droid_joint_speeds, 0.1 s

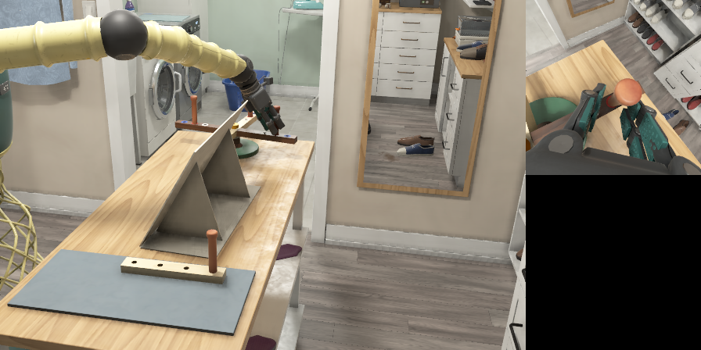R joints 99 1 61 66 87 44 46, 952 224 117, 47 24 -85, 45 -89 0, 37. Torso joints 697. Camera 892 -1576 715, 2 92 -40, 100 -1 1

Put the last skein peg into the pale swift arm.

[0.29, 0.30, -0.08, 0.72, -0.20, 0.00, 0.45, 0.68, -0.001]
